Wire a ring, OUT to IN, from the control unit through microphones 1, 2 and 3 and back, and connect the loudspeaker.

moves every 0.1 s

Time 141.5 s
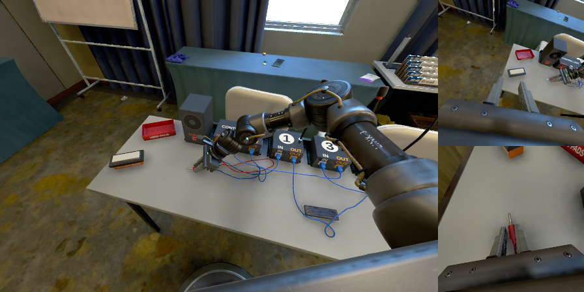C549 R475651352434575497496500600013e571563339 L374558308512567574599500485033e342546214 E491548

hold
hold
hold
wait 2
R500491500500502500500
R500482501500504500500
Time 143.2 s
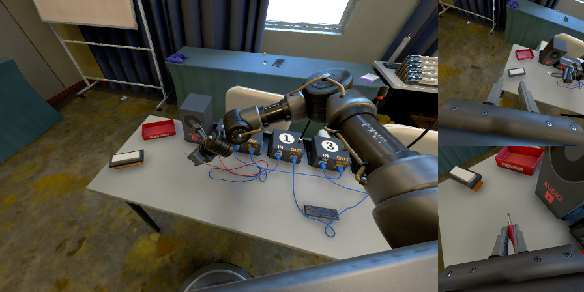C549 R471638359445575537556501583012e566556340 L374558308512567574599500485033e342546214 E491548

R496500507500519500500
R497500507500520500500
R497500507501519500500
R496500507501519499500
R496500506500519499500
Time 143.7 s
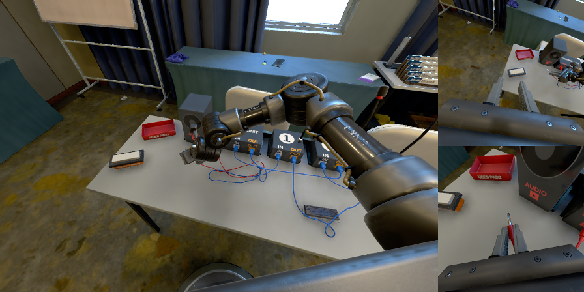C549 R468638362462574555582500557012e553558339 L374558308511567574599500485033e342546214 E491548

R497500506500520500500
R498500506500519500500
R498500506500519500500e466503491
R497500506500520500500
R497500505500520499500
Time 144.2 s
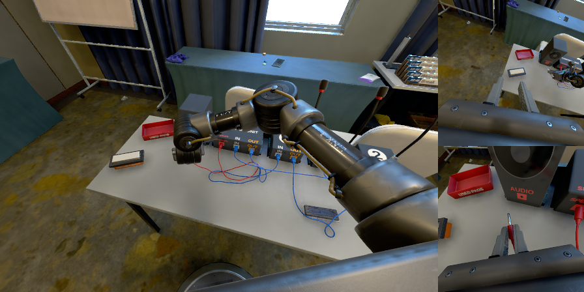C549 R467639366483575565597501524012e535561335 L374558308511567574599500485033e342546214 E491548

R498500504500519499500
R498500504500519500500e465500485
R498500505500519500500e464497483
R498499506500519500500e467503482
R499502509500518500500e473510483
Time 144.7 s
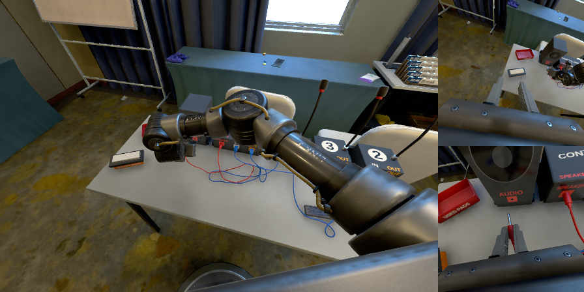C549 R466639369507575566599500488012e517562326 L374558308511567574599500485033e342546214 E491548

R502506514500515500500e478510485
R504508517500510500500
R505508518501506500500
R505506514501503500500
R503503508
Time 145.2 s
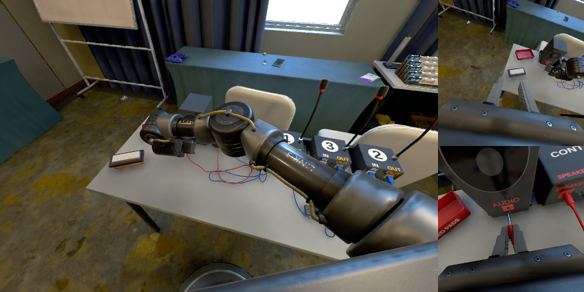C549 R468642377517574565597500474012e510566321 L374558308512567574599500485033e342546214 E491548

R501501503
hold
R500500500
R500500500500501500500
hold
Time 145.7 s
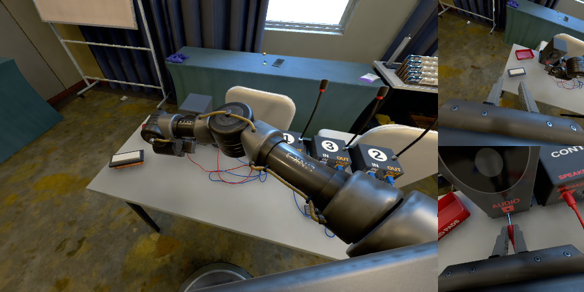C549 R468643377517574564596500474012e510566321 L374558308512567574599500485033e342546214 E491548

R500499500
hold
hold
R503500505
R504500510
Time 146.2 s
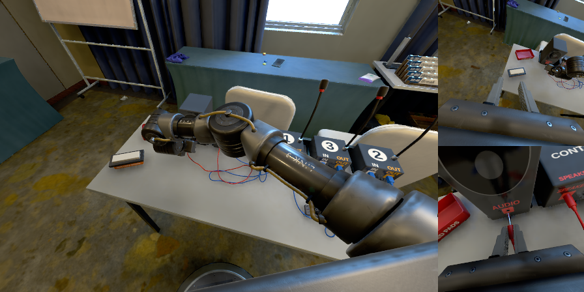C549 R468643379518574564596500473012e510566321 L374558308512567574599500485033e342546214 E491548

R505500512
R504499512500499501500
R504499512
R504500513
R504500513
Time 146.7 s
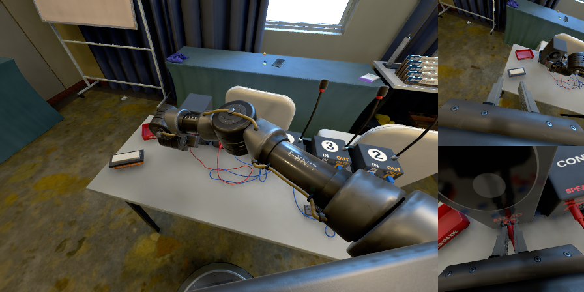C549 R470643385516575564597501474012e511566322 L374558308512567574599500485033e342546214 E491548

R504499513502500499500
R503499512
R503499509
R503499508
R502499507
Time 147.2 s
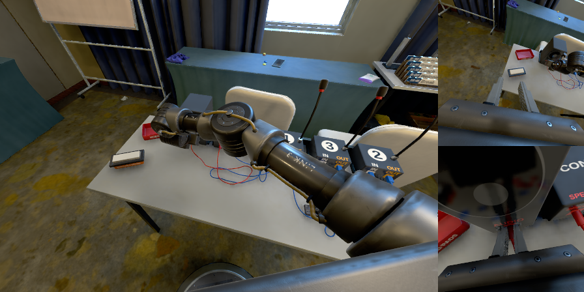C548 R471643388517575564597500475012e511567322 L374558308512567574599500485033e342546214 E491548

R501499502
R500499498501500501500
R500499497
R500499497500501500500
hold
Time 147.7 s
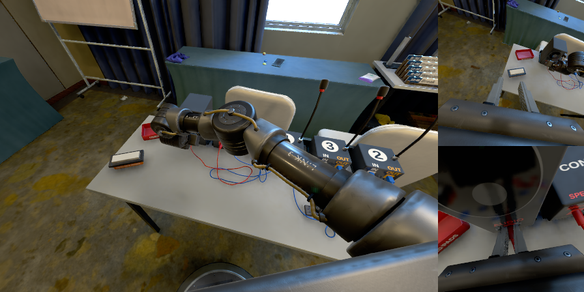C549 R471643387517574565597501474012e512566322 L374558307512567573599500485033e342546213 E491548

hold
R500499499500500500500
hold
hold
hold
R500500500
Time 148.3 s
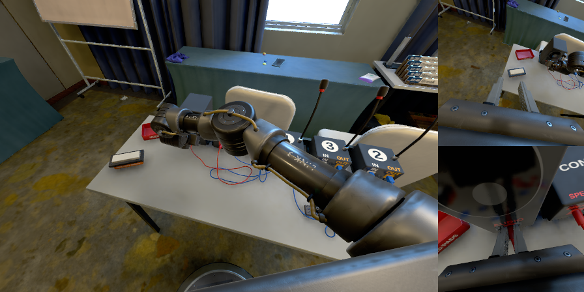C549 R471643387517574565597501474012e511567322 L374558307512567574599500485033e342546213 E491548

hold
hold
hold
R500499500500500500518
hold
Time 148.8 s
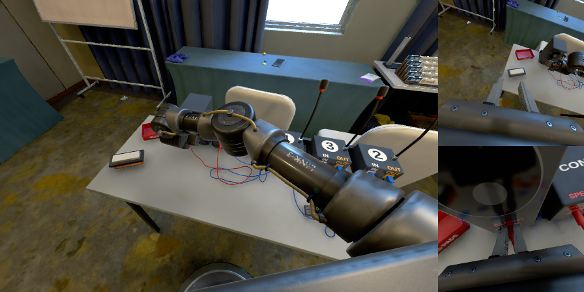C549 R471642387517574565597501474019e511567322 L374558308512567574599500485033e342546214 E491548

hold
hold
hold
R500497496
R498491490
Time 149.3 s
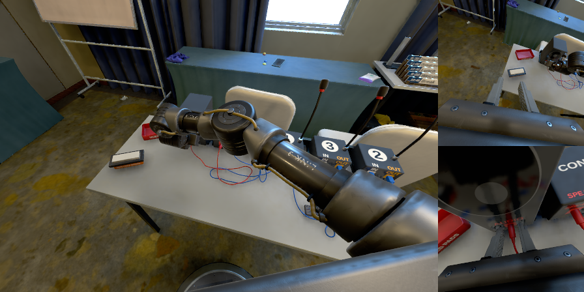C549 R470641386517574565597501474030e511566322 L374558307512567574599500485033e342546213 E491548

R497479485
R496467481
R496458483
R496454488e496461499
R498460492e494457496
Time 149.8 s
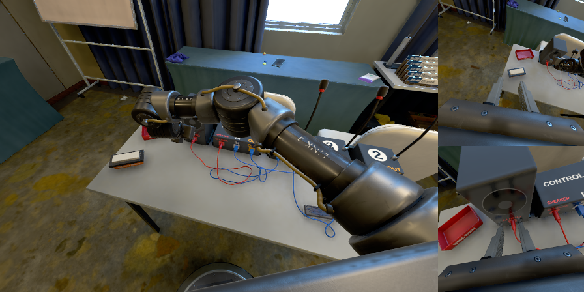C549 R468624379516574565597501474030e512553324 L374558308512567574599500485033e342546213 E491548

R500469494e494464495
R500480496e496478496
R500488499
R500495500
hold
